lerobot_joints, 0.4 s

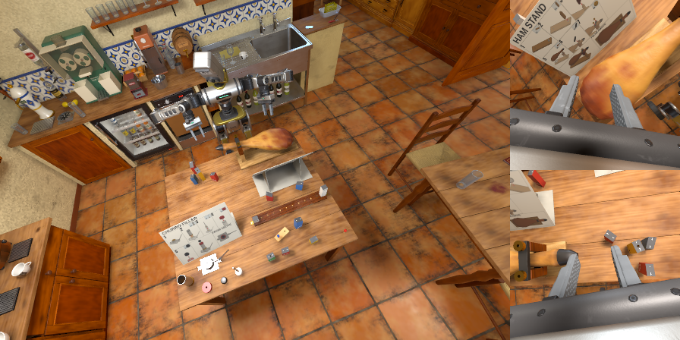R joints 113 65 -80 120 -88 92 47, 429 -249 410, 49 7 -87, 14 -99 0, 45. L joints 106 63 -72 119 -89 95 1, 432 241 411, 48 -7 -87, -73 -58 -36, 45. Torso joints 485. Base. Camera 1491 -58 1421, -55 6 -83, 31 94 -14
{"right_j1.pos": 113.5, "right_j2.pos": 65.4, "right_j3.pos": -80.1, "right_j4.pos": 119.7, "right_j5.pos": -87.6, "right_j6.pos": 91.8, "right_j7.pos": 47.4, "right_grip.pos": 41, "left_j1.pos": 106.3, "left_j2.pos": 62.6, "left_j3.pos": -71.7, "left_j4.pos": 118.6, "left_j5.pos": -89.3, "left_j6.pos": 95.4, "left_j7.pos": 0.6, "left_grip.pos": 41, "t1.pos": 484.6, "forward.pos": 0.0, "left.pos": 0.0, "turn_left.pos": 0.0}

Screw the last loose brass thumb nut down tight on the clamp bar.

{"right_j1.pos": 113.5, "right_j2.pos": 65.4, "right_j3.pos": -80.1, "right_j4.pos": 119.7, "right_j5.pos": -87.6, "right_j6.pos": 91.8, "right_j7.pos": 47.5, "right_grip.pos": 41, "left_j1.pos": 106.1, "left_j2.pos": 64.1, "left_j3.pos": -71.3, "left_j4.pos": 119.3, "left_j5.pos": -89.8, "left_j6.pos": 95.1, "left_j7.pos": 2.7, "left_grip.pos": 41, "t1.pos": 484.6, "forward.pos": -0.1, "left.pos": 0.0, "turn_left.pos": 0.0}
